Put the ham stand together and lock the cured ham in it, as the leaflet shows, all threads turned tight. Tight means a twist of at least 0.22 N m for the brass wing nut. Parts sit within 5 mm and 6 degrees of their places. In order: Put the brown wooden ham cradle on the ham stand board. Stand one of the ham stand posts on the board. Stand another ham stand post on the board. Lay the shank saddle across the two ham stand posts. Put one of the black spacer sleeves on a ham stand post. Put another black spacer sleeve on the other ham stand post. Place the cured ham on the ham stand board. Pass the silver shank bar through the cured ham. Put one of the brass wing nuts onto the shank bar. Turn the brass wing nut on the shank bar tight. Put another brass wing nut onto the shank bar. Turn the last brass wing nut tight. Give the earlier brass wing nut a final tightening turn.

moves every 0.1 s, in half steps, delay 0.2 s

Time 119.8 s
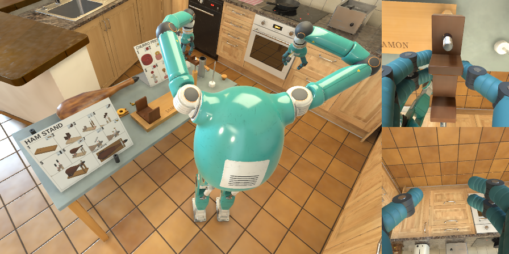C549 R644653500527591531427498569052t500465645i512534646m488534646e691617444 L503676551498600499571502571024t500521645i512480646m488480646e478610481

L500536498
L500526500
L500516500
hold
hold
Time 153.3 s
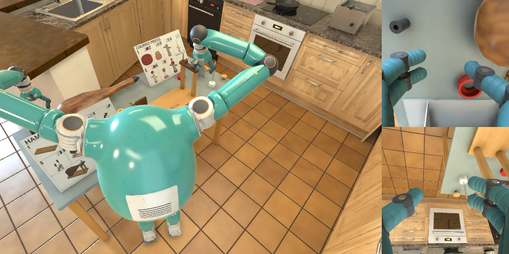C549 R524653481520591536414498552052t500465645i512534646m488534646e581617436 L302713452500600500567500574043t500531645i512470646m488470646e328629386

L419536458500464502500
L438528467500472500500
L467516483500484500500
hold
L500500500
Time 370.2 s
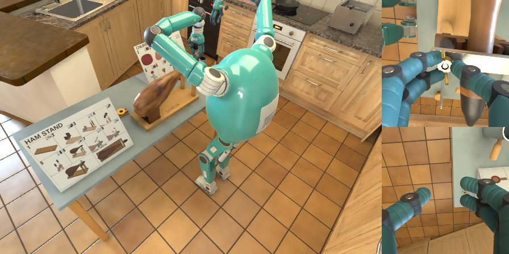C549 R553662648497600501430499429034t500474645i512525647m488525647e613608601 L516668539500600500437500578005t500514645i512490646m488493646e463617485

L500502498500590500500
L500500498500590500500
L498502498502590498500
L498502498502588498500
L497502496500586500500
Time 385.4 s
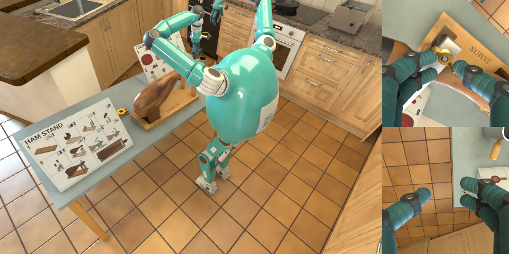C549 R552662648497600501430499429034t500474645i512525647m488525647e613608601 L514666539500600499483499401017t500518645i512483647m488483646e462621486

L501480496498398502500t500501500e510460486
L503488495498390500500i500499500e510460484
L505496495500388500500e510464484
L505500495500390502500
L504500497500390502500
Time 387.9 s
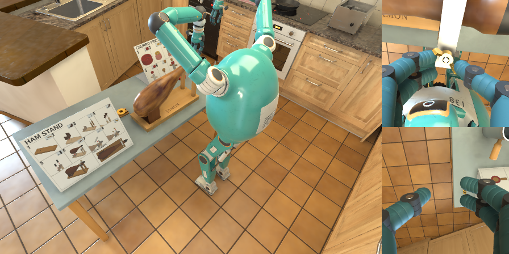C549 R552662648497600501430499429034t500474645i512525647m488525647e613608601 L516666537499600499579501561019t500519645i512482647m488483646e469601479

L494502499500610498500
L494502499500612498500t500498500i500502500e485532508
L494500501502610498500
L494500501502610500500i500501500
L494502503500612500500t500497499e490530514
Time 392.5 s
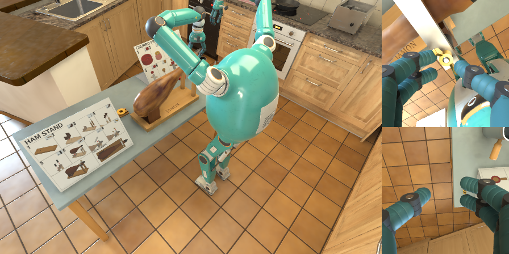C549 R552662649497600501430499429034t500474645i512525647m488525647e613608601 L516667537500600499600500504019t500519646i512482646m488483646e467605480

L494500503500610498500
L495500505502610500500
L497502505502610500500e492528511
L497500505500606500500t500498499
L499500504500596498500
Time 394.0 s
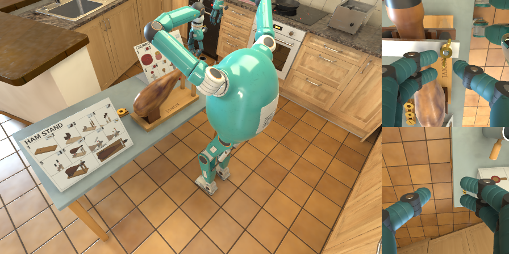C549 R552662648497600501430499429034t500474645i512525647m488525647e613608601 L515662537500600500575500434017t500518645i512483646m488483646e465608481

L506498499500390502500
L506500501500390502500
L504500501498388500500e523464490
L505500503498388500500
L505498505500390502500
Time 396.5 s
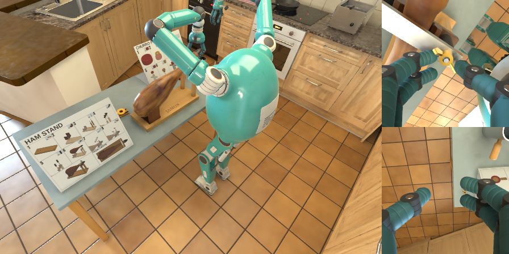C549 R552662648497600501430499429034t500474645i512525647m488525647e613608601 L515667537500600500593500464019t500519646i512483647m488483646e465608480

L497502505500612500500i500501500
L497502505502608500500t500498499
L499498504502596498500e495524509
L501498504500574500500
L500490502500514500500
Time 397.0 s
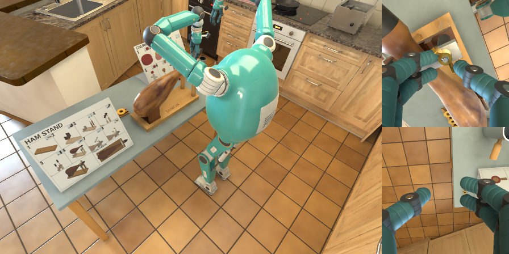C549 R552662649497600501430499429034t500474645i512525647m488525647e613608602 L514667538500600500508500400017t500518646i512483647m488483646e462617484

L500482498500452500500
L499478496500414502500e510462484
L501480496498396500500t500501500i500499500e512458484
L503488495498390500500i500499500e512462484
L503498495498390500500e510468486
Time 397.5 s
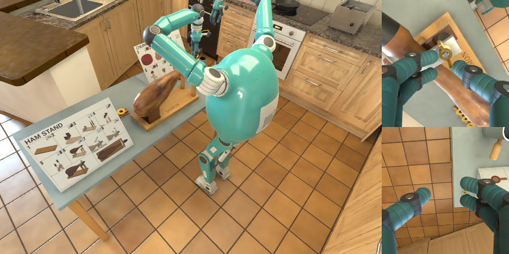C549 R552662648497600501430499429034t500474645i512525647m488525647e613608601 L514664538500600500522500402016t500517645i512484646m488483646e463614483

L505498495500390502500
L506500497500390502500
L506498499500388502500e519466489
L506500499498388500500
L506500501498390500500
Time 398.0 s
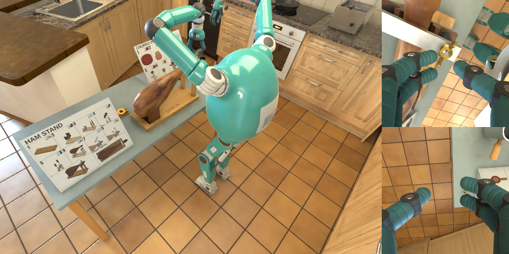C549 R552662648497600501430499429034t500474645i512525647m488525647e613608602 L515662537500600500595500469017t500518645i512483646m488483646e467604479

L505502503498388500500e523464490
L505498503500390502500
L505498503500390502500
L505500503500388500500
L503502506498390500500e529466491
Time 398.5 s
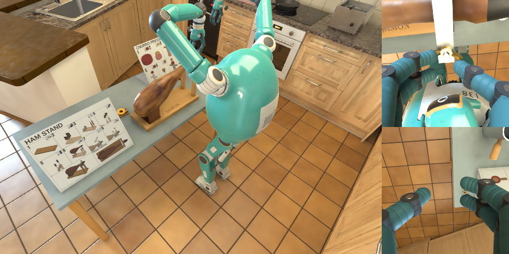C549 R552662649497600501430499429034t500474645i512525647m488525647e613608601 L516662537500600500574500567017t500518645i512483647m488483646e473595477

L501512506498404500500
L501520504498422502500
L500522502500454500500
L500516500500484500500
L500510498
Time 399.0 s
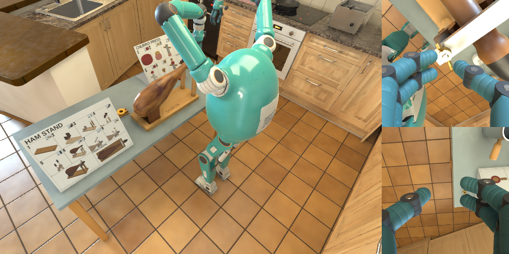C549 R553662648497600501430499429034t500474645i512525647m488525647e613608601 L517665539500600499490501599017t500518645i512483647m488483646e479588476

hold
L500500500
hold
L500500500500504500500
L500498500502530500500
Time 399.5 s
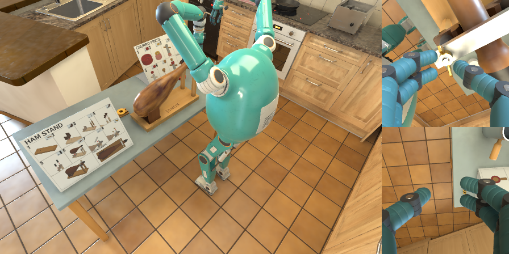C549 R552662648497600501430499429034t500474645i512525647m488525647e613608601 L517667539500600500483500598017t500518645i512483647m488483646e480588477

L500498498502558500500
L497500496502580500500e478520499
L497500496502592500500
L497500496500596500500
L495500497500600500500i500501500
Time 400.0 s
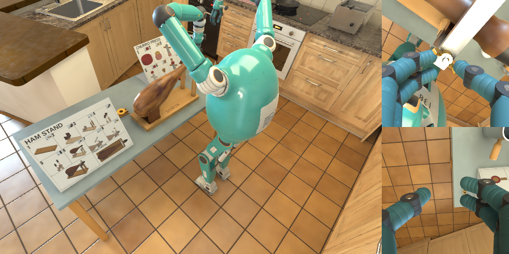C549 R552662648497600501430499429034t500474645i512525647m488525647e613608601 L517667538500600501530500595018t500518645i512482647m488483646e476591477

L495500497502600500500e478528503
L495502497502600500500t500499500
L495500497500600500500i500502500
L494502499500600500500e483528507
L494502501500600500500
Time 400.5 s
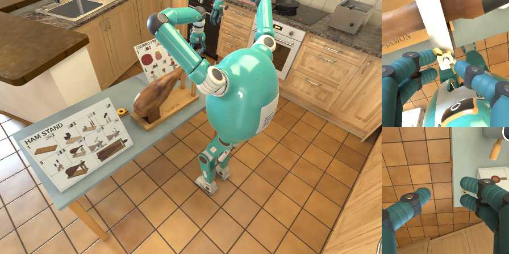C549 R552662648497600501430499429034t500474645i512525647m488525647e613608601 L516667537500600501595500532019t500519645i512482647m488483646e470600478

L494500501500596500500t500498500
L496500501500586498500e487524506
L496500501500566498500i500501499
L498492498500510500500
L502482498500450500500t500497499
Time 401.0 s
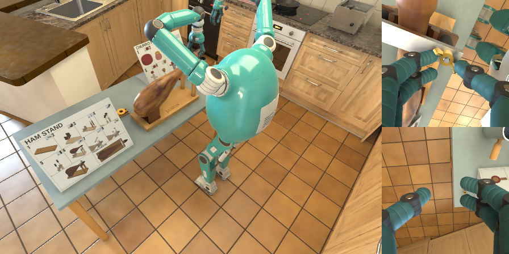C549 R552662648497600501430499429034t500474645i512525647m488525647e613608601 L515667537500600500586500449019t500519646i512483647m488483646e465607480

L504476499500412500500e518462487
L506480499500396500500t500499499i500499500e524456486
L506488501498390502500t500501500e522460488
L506496501498390500500e523466492
L507500503498390500500
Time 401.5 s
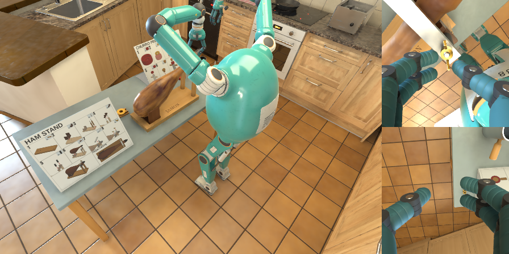C549 R552662648497600501430499429034t500474645i512525647m488525647e613608601 L516662537500600500600500508016t500517645i512484646m488483646e468601478

L505498503500390500500
L505502503500390500500e527468494
L503500504498390500500
L503498506498390500500
L501500506498390500500e533466493
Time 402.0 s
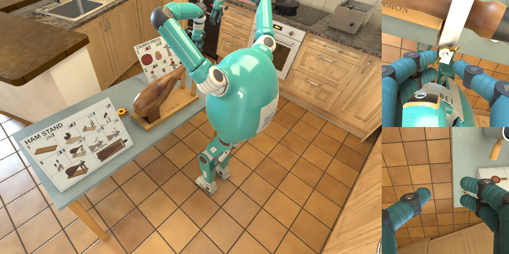C549 R552662648497600501430499429034t500474645i512525647m488525647e613608601 L517662538500600500533500594017t500518645i512483646m488483646e476591476

L499500506498388500500
L499500506498390502500
L499500504498390502500
L497502505500392500500e541470493
L496512503500402500500
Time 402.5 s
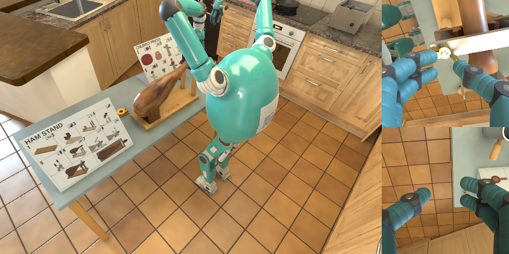C549 R552662648497600501430499429034t500474645i512525647m488525647e613608601 L517662539500600500443500583017t500518645i512483646m488483646e484584475

L496520503500420500500
L498522500498454500500
L500516500
L500508500
hold
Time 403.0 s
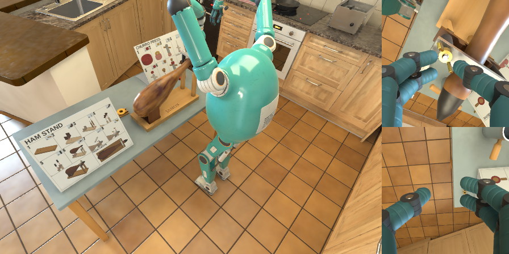C549 R552662648497600501430499429034t500474645i512525647m488525647e613608601 L516666540500600500404500528017t500518645i512483646m488483646e492578475

hold
hold
L500502500502512500500
L500502500502526500500
L500500498500532500500
L502500498500534500500
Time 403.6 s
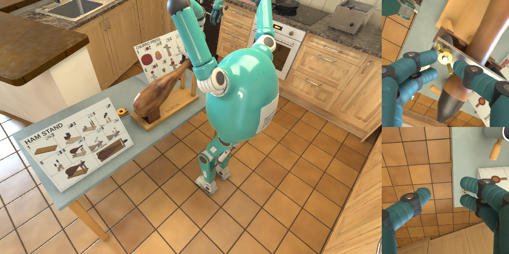C549 R552662648497600501430499429034t500474645i512525647m488525647e613608601 L516667540500600501406500534017t500518645i512483646m488483646e491579475

L502500500500536500500
L502500500500542500500
L502500498502544500500
L502500498502544500500i500501500
L502500498500544500500
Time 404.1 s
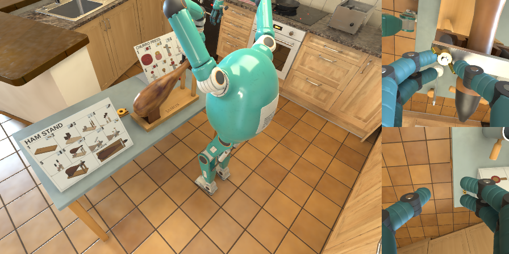C549 R552662648497600501430499429034t500474645i512525647m488525647e613608601 L516667540500600500421500562018t500518645i512482646m488483646e487582476

L500500498500544500500
L500500498500546500500i500502500e488510502
L500500498500542500500
L500500498500532500500i500503500
L500500498500520500500
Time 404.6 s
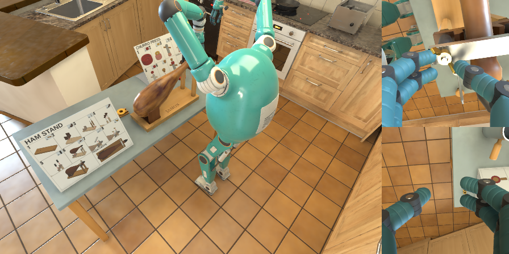C549 R552662648497600501430499429034t500474645i512525647m488525647e613608601 L517667539500600500454500589019t500518646i512481647m488483646e483585476

L500502498500516500500
L498502500500516500500i500504499
L498500500500516500500
L500500500502514500500t500498500
L500500500502514500500
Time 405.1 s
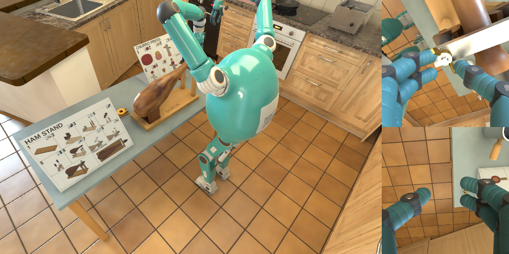C549 R553662648497600501430499429034t500474645i512525647m488525647e613608601 L517667539500600500474500597019t500519646i512482647m488483646e481587476

L500500500500498500500i500504499
hold
Lt500498499
Li500504498
hold
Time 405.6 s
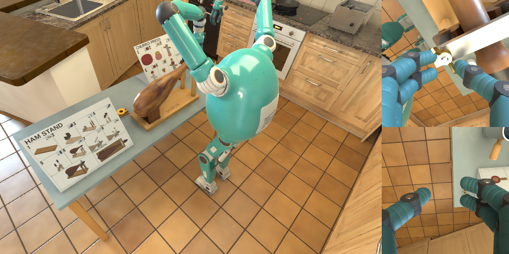C549 R552662648497600501430499429034t500474645i512525647m488525647e613608601 L517667539500600500478500598018t500518646i512482647m488483646e480587476

L498500500500498500500t500501499i500501498m500497500
L498500502500470500500t500502499i500501499
L499500504498442500500i500500499m500497500
L500498502498456500500t500502500
L500500500500484500500i500498500
Lt500501501i500497501
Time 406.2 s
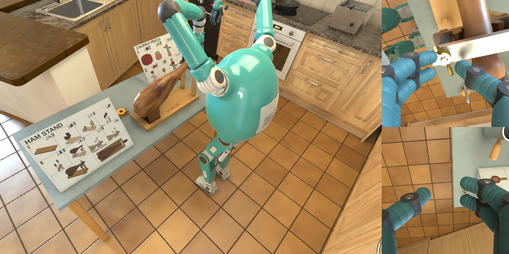C549 R552662648497600501430499429034t500474645i512525647m488525647e613608601 L517667539500600500453500588021t500520645i512483646m488481646e482586476

hold
L500496500
L500474500
L498448498
L474440490
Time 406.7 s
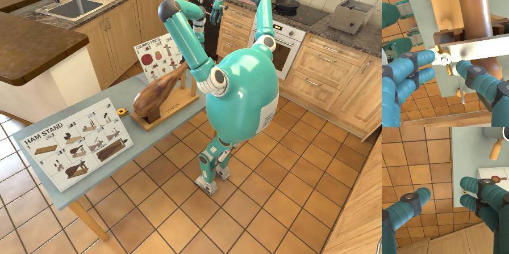C549 R552662648497600501430499429034t500474645i512525647m488525647e613608601 L517666539500600500451500587024t500521646i512480646m488480646e483585476

L446448478e480494452
L418470468e467504442
L403490461e456516438
L394502456e454524436
L396502458e458526438
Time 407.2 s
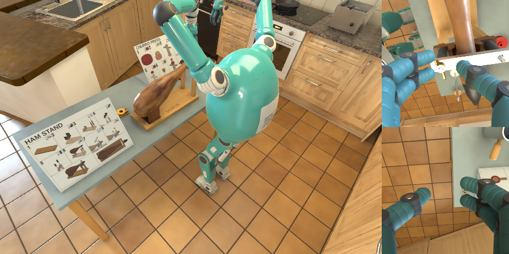C549 R552662648497600501430499429034t500474645i512525647m488525647e613608601 L500654532500600501451500587024t500521646i512480646m488480646e476585461

L394502458e462528441
L394502458e469526444
L396500458498500500500
L396500456
L394502456
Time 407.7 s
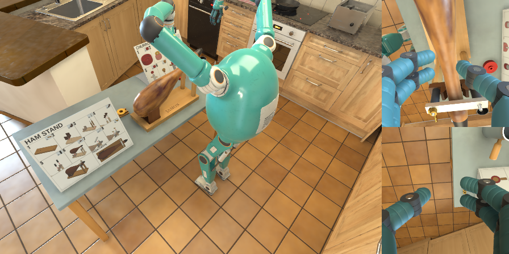C549 R552662648497600501430499429034t500474645i512525647m488525647e613608601 L471654520501600500451500587024t500521646i512480646m488480646e466593445

L394502458
L396500460e488520474
L398500459e491518481
L412500465e492516485
L429502471e493514491
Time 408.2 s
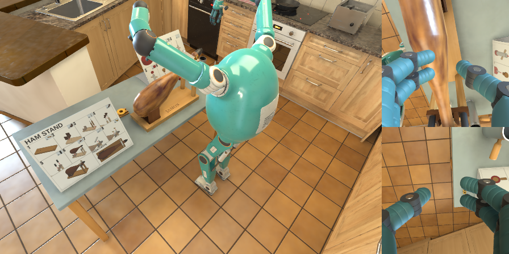C549 R552662648497600501430499429034t500474645i512525647m488525647e613608601 L445654509501600499450501587024t500521646i512480646m488480646e462599437

L461502484e495508497
Le502498498
hold
L502500502
L500500500
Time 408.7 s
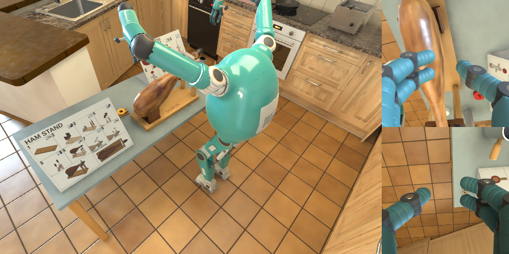C549 R552662648497600501430499429034t500474645i512525647m488525647e613608601 L433654504500600499450501587024t500521646i512480646m488480646e461602435

hold
B500500502
B499498510
B498495522
B497493534
B497491545
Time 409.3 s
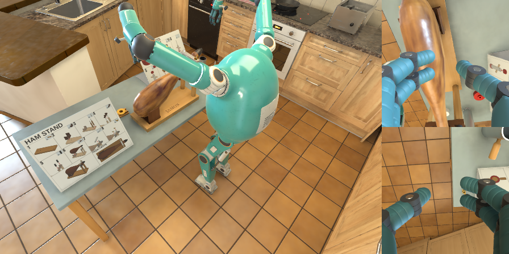C549 R551662648497600501431499428034t500474645i512525647m488525647e612608602 L433654502500600499449501586024t500521646i512480646m488480646e462602433

B497489554
B496487562
B495485569
B495484573
B495484575
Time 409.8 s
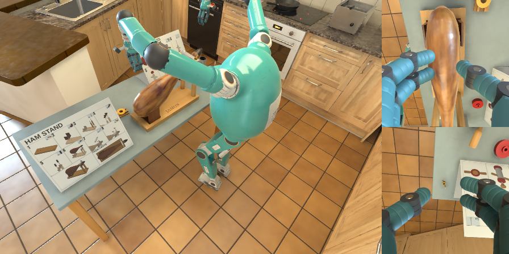C549 R526662644497600500445499417034t500474645i512525647m488525647e595608610 L437654479500600499435501576024t500521646i512480646m488480646e478602417

B495484577
B495485576
B495485572
B496486566
B496488559
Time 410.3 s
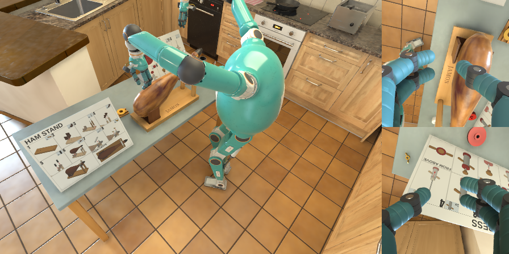C549 R490662629497600499471499404034t500474645i512525647m488525647e565608616 L451654446500600499416501554024t500521646i512480646m488480646e508602397

B497490551
B497492540
B498494529
B499496517
hold
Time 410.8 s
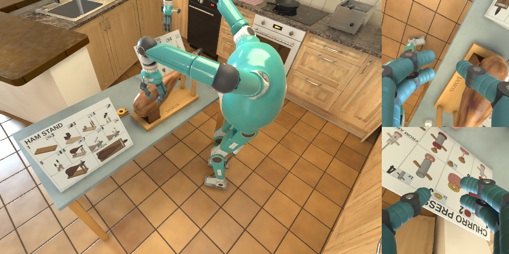C549 R466662611498600499493499400034t500474645i512525647m488525647e541608614 L469654423501600500406501534024t500521646i512480646m488480646e536602388

hold
hold
hold
hold
hold
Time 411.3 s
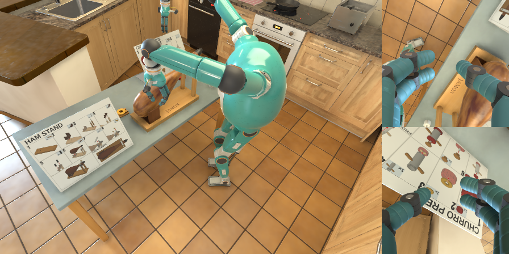C549 R464662609498600499495499400034t500474645i512525647m488525647e540608614 L470654422501600499405501532024t500521646i512480646m488480646e537602388

R520504523500502500500t500501500i500499500m500499500
R542508548500504500500
R561512569498508500500
R574514584498508498500
R579514589498508498500
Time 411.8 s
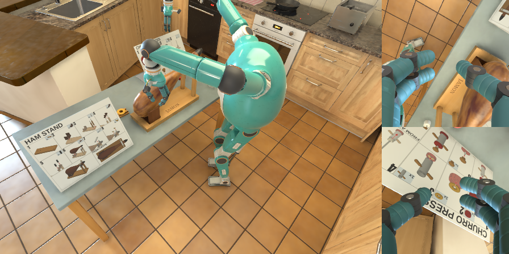C549 R470663616497600499492499400032t500475645i512524646m488524647e545608618 L470654422501600500405501532024t500521646i512480646m488480646e537602388

R578514587500508498500
R578514587500510498500
R576516587500508498500
R577518589500508500500
R577522589498510500500
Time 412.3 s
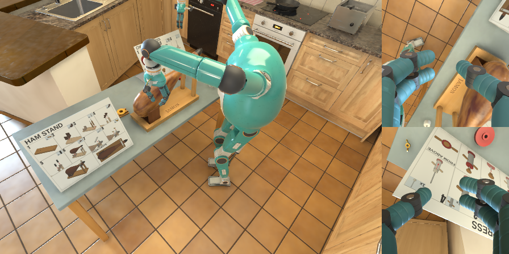C549 R493667643498600497483497401032t500475645i512524646m488524647e567617631 L470654422501600500405501532024t500521646i512480646m488480646e537602388

R570538586498510498500
R559556582500508498500
R543578568500508498500
R527594555500508500500
R510606539502506500500
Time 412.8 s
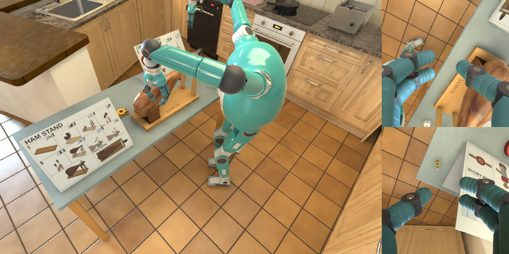C549 R510680666499600496475495403032t500475645i512524646m488524647e578623635 L470654422501600500405501532024t500521646i512480646m488480646e537602388

R498612529502504500500
R491614522500504500500
R486616516
R481614505502502502500
R477610496502502502500
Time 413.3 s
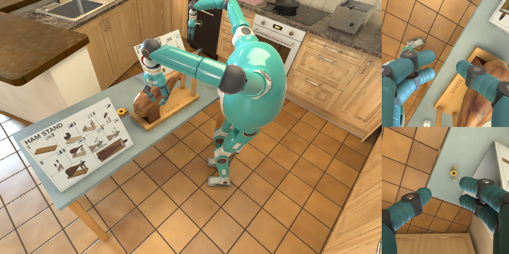C549 R509711674499600495471495404032t500475645i512524646m488524647e567628635 L470654422501600499405501532024t500521646i512480646m488480646e537602388

R476592488
R477570485
R486538490
hold
hold
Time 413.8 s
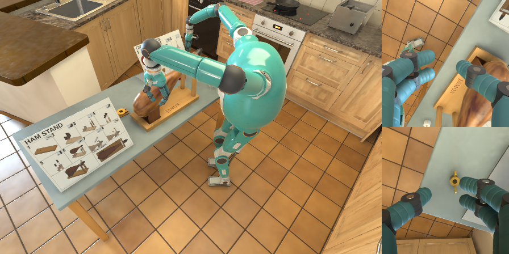C549 R504734671499600496471496405032t500475645i512524646m488524647e556637634 L470654422501600499405501532024t500521646i512480646m488480646e537602388

hold
R489518494
R480538489
R482552489500498498500
R487552492
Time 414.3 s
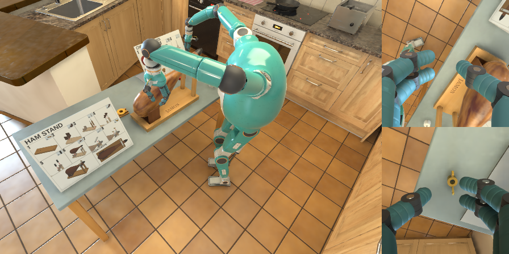C549 R503736670498600496471495404032t500475645i512524646m488524647e555638634 L470654422501600499405501532024t500521646i512480646m488480646e537602388

R493542495
R498526498
R500512500
hold
hold
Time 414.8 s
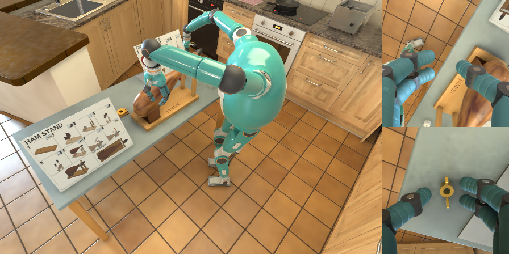C549 R500747668499600495471495404032t500475645i512524646m488524647e549646632 L470654422501600499405501532024t500521646i512480646m488480646e537602388

R500500500
R500504500
R500508500
R500508500500500502500
R502506500
R502506500
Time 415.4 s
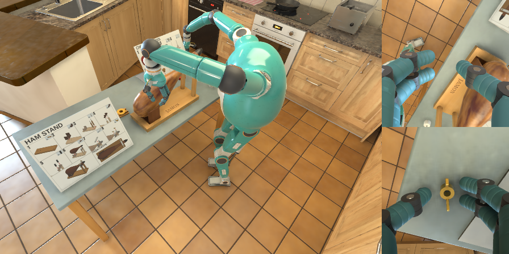C549 R500748668499600496471496404032t500475645i512524646m488524647e549647632 L470654422501600499405501532024t500521646i512480646m488480646e537602388

hold
R502504500
Rt500499501
hold
Rt500498501
Rt500503500i500496500m500496500
R502502498500500498500t500505500i500495500m500495500
R501502496m500495500
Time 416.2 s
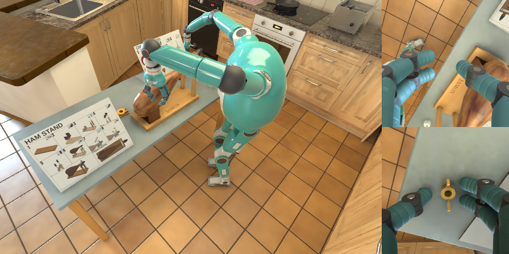C549 R500748669498600496471496404030t500476645i512523646m488523647e549647632 L470654422501600499405501532024t500521646i512480646m488480646e537602388

R499502496498498498500t500505500i500495500m500495500
Rt500505500i500495500m500495500
Ri500495500m500495500
Rt500505500i500495500m500495500
Rt500505500i500495500m500495500
